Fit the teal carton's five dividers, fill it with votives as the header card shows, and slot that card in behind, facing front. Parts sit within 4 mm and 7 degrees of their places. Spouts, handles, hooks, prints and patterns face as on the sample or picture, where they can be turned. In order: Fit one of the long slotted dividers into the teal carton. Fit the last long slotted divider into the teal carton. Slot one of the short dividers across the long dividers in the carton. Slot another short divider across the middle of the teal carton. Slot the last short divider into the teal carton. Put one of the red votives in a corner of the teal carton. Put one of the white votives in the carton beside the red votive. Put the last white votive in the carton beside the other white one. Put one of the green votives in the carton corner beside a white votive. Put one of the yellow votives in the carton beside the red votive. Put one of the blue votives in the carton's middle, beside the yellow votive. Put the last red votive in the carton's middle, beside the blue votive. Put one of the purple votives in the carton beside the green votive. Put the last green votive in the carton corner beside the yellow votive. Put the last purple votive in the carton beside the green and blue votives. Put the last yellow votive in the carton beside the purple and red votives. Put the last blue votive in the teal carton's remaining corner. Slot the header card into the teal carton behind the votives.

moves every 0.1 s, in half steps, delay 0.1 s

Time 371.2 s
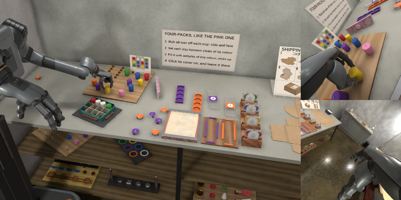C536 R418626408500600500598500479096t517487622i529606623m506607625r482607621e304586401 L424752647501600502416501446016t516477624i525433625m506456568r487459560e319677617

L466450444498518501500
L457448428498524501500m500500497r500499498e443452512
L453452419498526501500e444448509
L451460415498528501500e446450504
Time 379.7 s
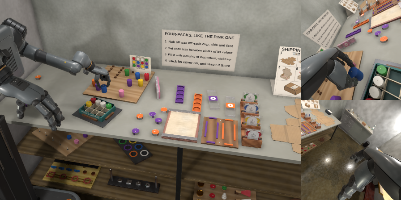C536 R418626408500600500598500479096t517487622i529606623m506607625r482607621e304586401 L421731613501600502408501461017t516478624i525433625m506455564r487458557e310669620

L435524437499502503500
L451538454498502501500
L469544471
L485538485
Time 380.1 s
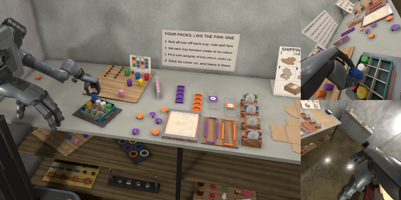C536 R418626408500600500598500479096t517487622i529606623m506607625r482607621e304586401 L411737604500600501408501462017t516478624i525434625m506455564r487458557e302670614

L494528494
L499514498
hold
L500500500500502500500
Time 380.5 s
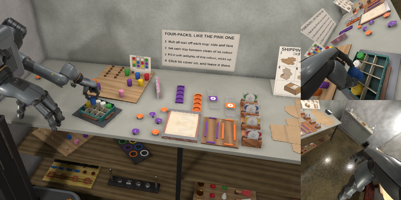C536 R418626408500600500598500479096t517487622i529606623m506607625r482607621e304586401 L409742602500600501408500462017t516478624i525433625m506455564r487458557e301672611

hold
hold
L501512502
L500524504
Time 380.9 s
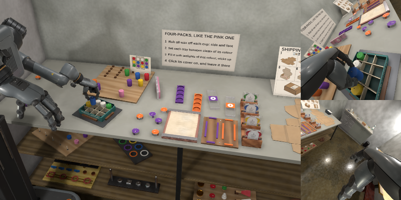C536 R418626408500600500598500479096t517487622i529606623m506607625r482607621e304586401 L409743602500600501407500463017t516478624i525433625m506455564r487458557e301672611

L499532503
L500534500
L499532498
L499528498e506508494
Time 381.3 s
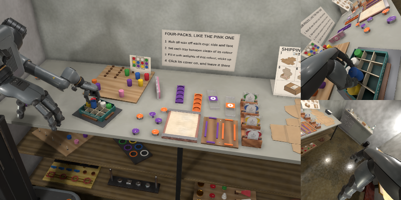C536 R418626408500600500598500479096t517487622i529606623m506607625r482607621e304586401 L409750603500600501407500463017t516478624i525433625m506455564r487458557e302675609

L500524500
L500518500
L498510501
hold
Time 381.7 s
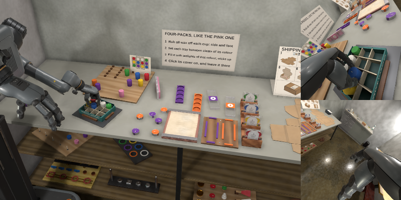C536 R418626408500600500598500479096t517487622i529606623m506607625r482607621e304586401 L409754603500600501407500463017t516478624i525433625m506455564r487458557e303676608

hold
L500500500
Lt501492499i499508498r500499499
L500502500t501497500i500503500r500499500
Lt500501500i500499500r500501500
Lt500501500i500499500r500501501
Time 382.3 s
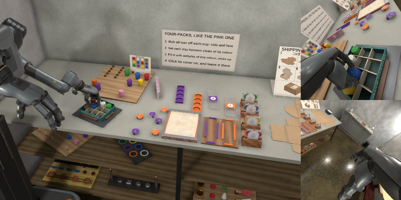C536 R418626408500600500598500479096t517487622i529606623m506607625r482607621e304586401 L409755603500600501407500463018t516478624i525433625m506455564r486457557e303676608

L500500500t500502500i500498500
Lt500502500i500498500
L500496500t500504500i500496500
L500482500m500500501
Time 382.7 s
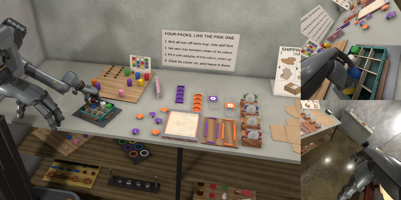C536 R418626408500600500598500479096t517487622i529606623m506607625r482607621e304586401 L409755603500600501407500463021t516481624i526431626m506455564r487458558e303676608

L502466504t500501500i500496500m500501505r500501504
L511452512500498500500t500498500m500500506r500501505
L525442525500494500500t500499500m500500506r500501506
L541440544501492497500i500498500m500500506r500501505
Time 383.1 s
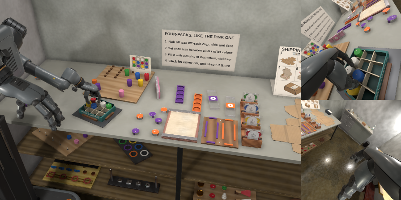C536 R418626408500600500598500479096t517487622i529606623m506607625r482607621e304586401 L410748604500600501407500462025t516483624i526426626m506456568r487459561e303674610

L556442559501492497500m500500505r500500504e537488539
L563444568501490497500e547490541
L565446572503488496500t501501500e551492536
L564448570503488496500
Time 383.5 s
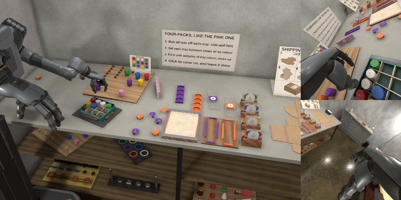C536 R418626408500600500598500479096t517487622i529606623m506607625r482607621e304586401 L423734617502600502411503455025t516482624i526424626m506456574r487460566e313671620

L565448567503490496500
L564450570503490496500
L564450570503488496500
L564448570503488496500
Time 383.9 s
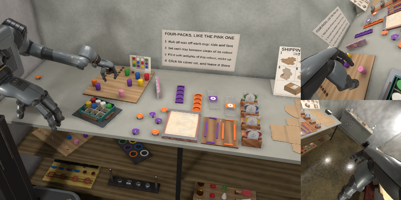C536 R418626408500600500598500479096t517487622i529606623m506607625r482607621e304586401 L437723632504600503415505448026t517483624i526424626m506456574r487459566e325670625

L566448569503490496500
L566448569503490496500e566482522
L563448568503488496500e567478519
L563450568503488496500
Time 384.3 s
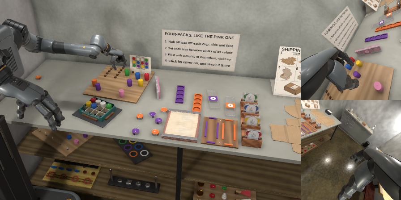C536 R418626408500600500598500479096t517487622i529606623m506607625r482607621e304586401 L449713646506600504419508443026t517483624i526424626m506456574r487459566e335668629

L565450567503490496500
L566448569503490496500
L564448570503488496500
L563448568503488496500
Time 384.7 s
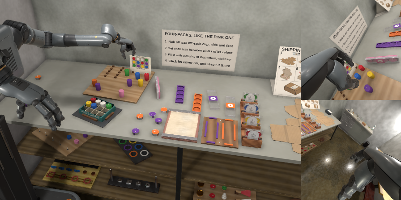C536 R418626408500600500598500479096t517487622i529606623m506607625r482607621e304586402 L463702661508600506424510436026t517483624i526424626m506456574r487459566e351663631

L565448567503490496500
L564450566503490496500
L560454563504490495500
L552464556504490495500
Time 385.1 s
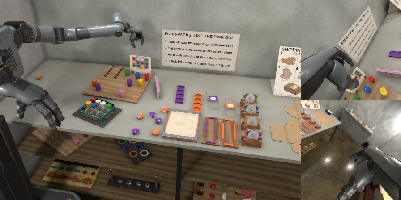C536 R418626408500600500598500479096t517487622i529606623m506607625r482607621e304586402 L479690677510599507430512429026t517483624i526424626m506456574r487459566e373655628

L545478546503492496500
L530492532
L517504516502498499500
L507506505
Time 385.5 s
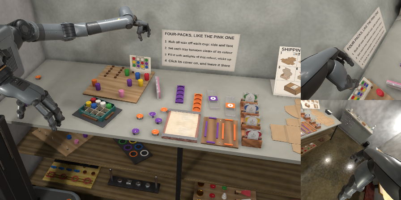C536 R418626408500600500598500479096t517487622i529606623m506607625r482607621e304586402 L486685686511599508434514426026t517483624i526424626m506456574r487459566e384650624

L503502501
hold
hold
hold
R500504500e500506500 L500506500e496504505
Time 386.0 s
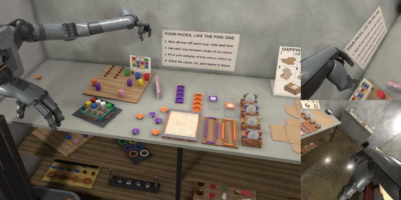C536 R418626408500600500598500479096t517487622i529606623m506607625r482607621e304586401 L487686687511599509434514426026t517483624i526424626m506456574r487459566e386650623

R500514500e500514500 L500514500e496512505
R500524500e500524500 L500522500e496524502
R500532500e500534500 L500532500e498534501
R500540500e500542500 L500542500e500544500
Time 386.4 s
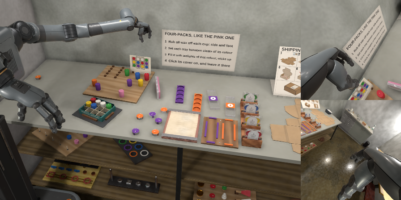C536 R418629408500600500598500479096t517487622i529606623m506607625r482607621e304588402 L487689687511599509434514426026t517483624i526424626m506456574r487459566e385652623

R500548500e500546500 L500550500e499548498
R500556500e498544501 L500556500e499550498
R499556498e498544501 L500556500e499550498
R499548498e500544500 L500548500e499548498
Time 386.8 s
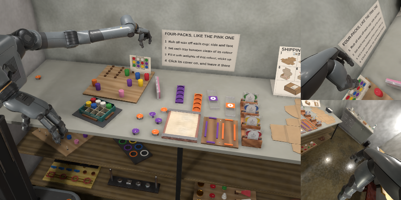C536 R418641408500600500598500479096t517487622i529606623m506607625r482607621e304600402 L487702687511599509434514426026t517483624i526424626m506456574r487459566e386665623

R500542500e500544500 L500542500e498544501
R498546501e500544500 L500544500e498544501
R498546501e499544498 L500544500e500546500
R500542500e499544498 L500542500e500544500
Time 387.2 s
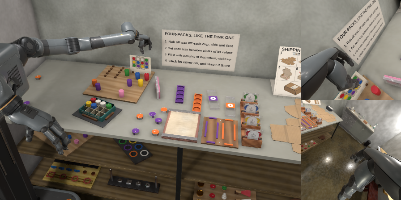C536 R418650408500600500598500479096t517487622i529606623m506607625r482607621e304608402 L487710687511599509434514426026t517483624i526424626m506456574r487459566e386672623

R500542500e502544499 L500540500e498544501
R500542500e500544500 L500542500e498544501
R500544500e500544500 L500544500e500546500
R500546500e500544500 L500546500e499546498
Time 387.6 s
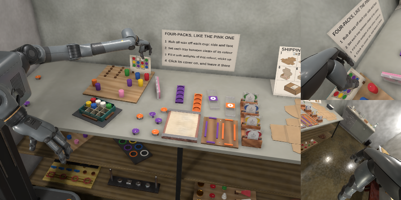C536 R418660408500600500598500479096t517487622i529606623m506607625r482607621e304617402 L487720687511599509434514426026t517483624i526424626m506456574r487459566e386682623

R500546500e499544498 L499546498e500546500
R500542500e499542498 L500542500e498544501
R499540498e500544500 L500540500e498542501
R499544498e500544500 L500542500e500544500
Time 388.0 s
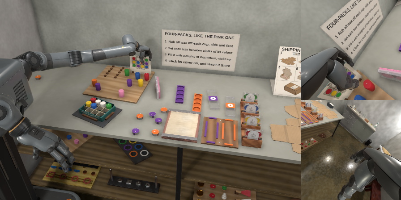C536 R418669408500600500598500479096t517487622i529606623m506607625r482607621e304627402 L487730687511599509434514426026t517483624i526424626m506456574r487459566e386692623

R500542500e500544500 L500542500e500544500
R500544500e500544500 L500544500e500544500
R500544500e499544498 L500544500e498544501
R500538500e499544498 L500540500e498544501
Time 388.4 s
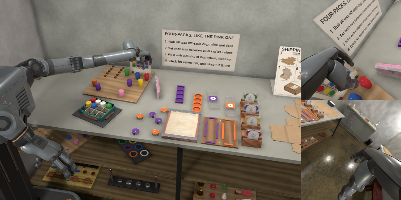C536 R418679408500600500598500479096t517487622i529606623m506607625r482607621e304636402 L487739687511599509434514426026t517483624i526424626m506456574r487459566e386701623

R498530501e501546497 L500530500e499540503
R498522501e501534497 L500520500e498528501
R500510500e502516499 L500510500e497512499
Le499502498
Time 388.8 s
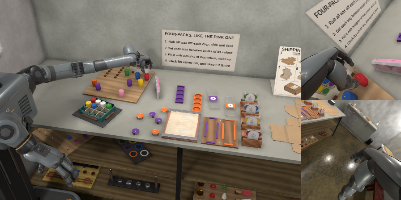C536 R418686408500600500598500479096t517487622i529606623m506607625r482607621e304646402 L488746687511599509434514426026t517483624i526424626m506456574r487459566e385709623

hold
hold
hold
hold
L497514499
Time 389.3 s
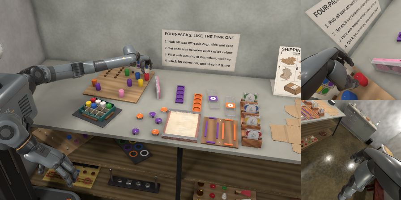C536 R418686408500600500598500479096t517487622i529606623m506607625r482607621e304646402 L488746687511599509434514426026t517483624i526424626m506456574r487459566e386709623

L495526498
L495532498
L497530499t500497500i500505500
L498526501503500501500t499494500i499507500
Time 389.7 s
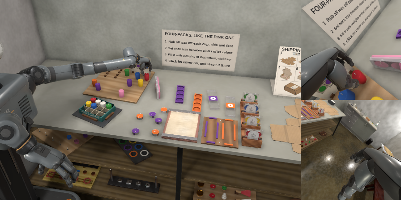C536 R418686408500600500598500479096t517487622i529606623m506607625r482607621e304646402 L487751686511599509434514426026t517483624i526424626m506456574r487459566e385712623

L500520500i499507500
L500512500500500500500t500495500i499508500
L500504500t501500500i500503499
Lt501496499i500506498
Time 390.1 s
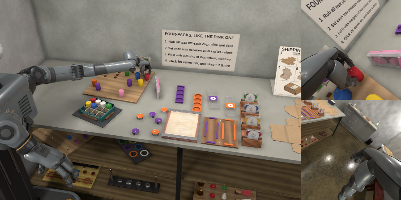C536 R418686408500600500598500479096t517487622i529606623m506607625r482607621e304646402 L487755687511599510434515426018t516478624i525431626m506456574r487459566e385713622

Lt501491498i499509497m500500497r500500497
Lt501488497i499511497
Lm500500497r500500497
Li499511497m500500497r500500497
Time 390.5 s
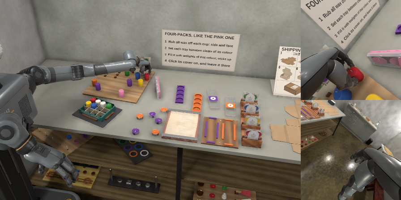C536 R418686408500600500598500479096t517487622i529606623m506607625r482607621e304646402 L487755687511599510434514426016t516477623i525433625m506456572r487459564e385713622

Lm500500497r500500497
Lm500500497r500500497
R500494500e500494500 L500494500e500494500
R500484500e500484500 L500482500m500500497r500499497e500484500
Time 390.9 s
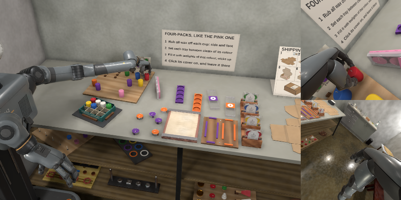C536 R418686408500600500598500479096t517487622i529606623m506607625r482607621e304645402 L487755687511599510434514426016t516477623i525433625m506456568r487459560e385712622

R499472498e500470500 L500470500e500470500
R497462499e500462500 L499460498e500462500
R498452501e501460497 L499450498m500500497r500499498e498456501
R500448500e501460497 L500446500e499454503
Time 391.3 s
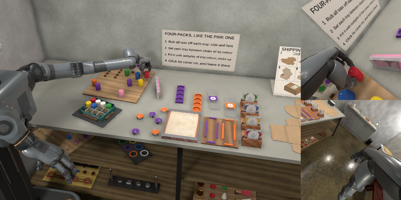C536 R418680408500600500598500479096t517487622i529606623m506607625r482607621e304640402 L487749687511599510434514426016t516477623i525433625m506456566r487458558e385707622

R500452500e502460499 L500452500e499456503
R500458500e500460500 L500458500e500460500
R500462500e500458500 L500462500e500462500
R499462498e500460500 L500462500e500460500
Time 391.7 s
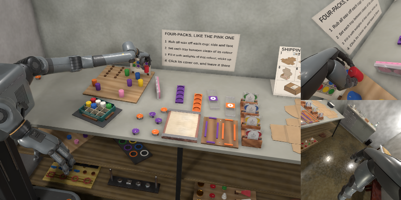C536 R418670408500600500598500479096t517487622i529606623m506607625r482607621e304632401 L487739687511599510434514426016t516477623i525433625m506456563r486458556e385698623

R499460498e500460500 L499460498e500460500
R500460500e500458500 L500458500e500460500
R500460500e500460500 L500460500e500460500
R500460500e500460500 L500460500e500460500
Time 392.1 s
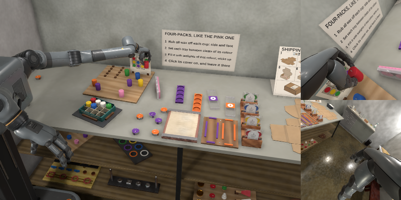C536 R418661408500600500598500479096t517487622i529606623m506607625r482607621e304623401 L487730686511599510434514426016t516477623i525433625m506456563r486458556e385689622

R500460500e500460500 L500458500e500460500
R500460500e500460500 L500460500e500462500
R500462500e500462500 L500462500e500462500
R499464498e500462500 L500464500e500462500
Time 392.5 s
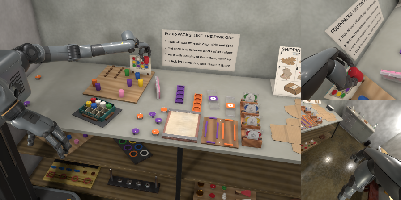C536 R418652408500600500598500479096t517487622i529606623m506607625r482607621e304614401 L487721687511599510434514426016t516477623i525433625m506456563r486458556e385680623

R499464498e500462500 L500462500e500462500
R500462500e500462500 L499462498t503489498m500499500e500462500
R498466501e498458501 L499466498e499464498
R498478501e497460504 L498478501e501468497
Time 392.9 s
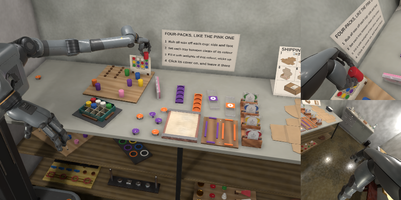C536 R418644408500600500598500479096t517487622i529606623m506607625r482607621e304606401 L487713686511599510434514426016t516477623i525433625m506456563r486458556e385672623

R500490500e499478503 L498490501e501482497
hold
hold
hold
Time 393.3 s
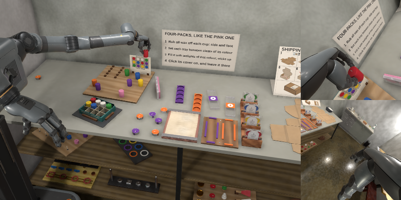C536 R418641408500600500598500479096t517487622i529606623m506607625r482607621e304601402 L487710686511599510434514426017t516477623i525433625m506455563r486458556e385668622

hold
L488502486500502500500
L475508470500504500500
L458518450500508500500
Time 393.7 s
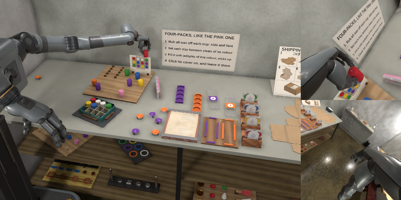C536 R418641408500600500598500479096t517487622i529606623m506607625r482607621e304601402 L485711684511599510433514427017t516477623i525433625m506455563r486458556e379670625

L447522433498510501500
L437524423498512501500
L434526417498512501500
L435526415498512501500
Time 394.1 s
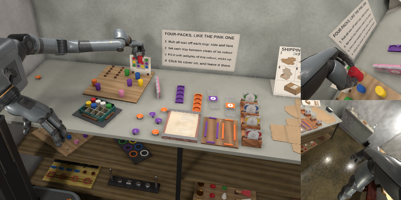C536 R418641408500600500598500479096t517487622i529606623m506607625r482607621e304601402 L475715672511599509429515431017t516477623i525433625m506455563r486458556e364675629

L435526416498512501500
L435528416498512501500
L435528416498514501500
L435528416498514501500e429510494
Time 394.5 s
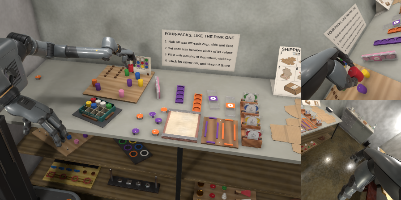C536 R418641408500600500598500479096t517487622i529606623m506607625r482607621e304601402 L460721652512599508422515439017t516477623i525433625m506455563r486458556e342681630

L435528415499512503500e433506493
L435528415499512503500
L435528415498512501500
L435528416498514501500
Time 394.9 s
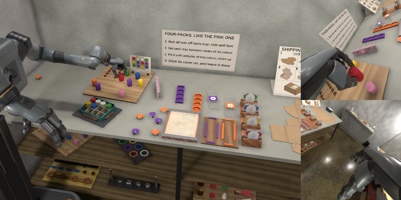C536 R418641408500600500598500479096t517487622i529606623m506607625r482607621e304601402 L447726636512599508418514445017t516477623i525433625m506455563r486458556e331683628

L435526416498514501500e441502482
L435526416498512501500e442500481
L435526416498512501500e445502477
L436528418499512503500e448502475
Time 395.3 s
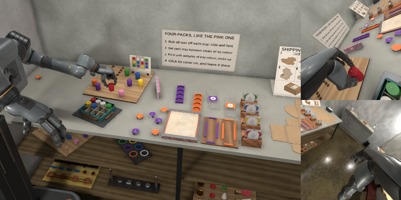C536 R418641408500600500598500479096t517487622i529606623m506607625r482607621e304601402 L432733616513599506412514454017t516477623i525433625m506455563r486458556e314684622

L439530424499512503500e453500475
L450528436500510500500e460500476
L462528450500508500500
L477524469
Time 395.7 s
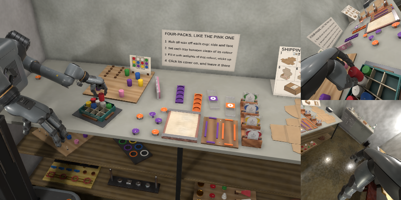C536 R418641408500600500598500479096t517487622i529606623m506607625r482607621e304601402 L420739600513599506409514461017t516477623i525433625m506455563r486458556e305685617

L487520484498502501500
L494512494498502501500
hold
hold
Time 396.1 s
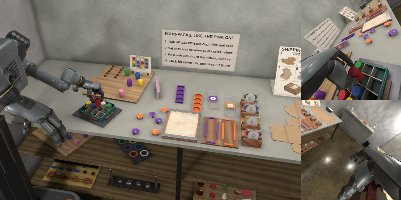C536 R418641408500600500598500479096t517487622i529606623m506607625r482607621e304601402 L417742597512599505408513463017t516477623i525433625m506455563r486458556e304685615

hold
L500512500
L500526500
L500534500
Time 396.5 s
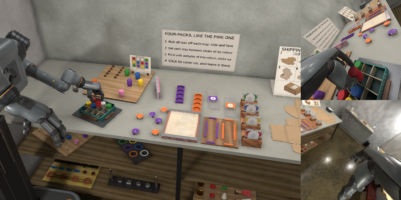C536 R418641408500600500598500479096t517487622i529606623m506607625r482607621e304601402 L417744597512599505408513463017t516477623i525433625m506455563r486458556e304686615

L500536500
L500534500
L500530500
L500524500
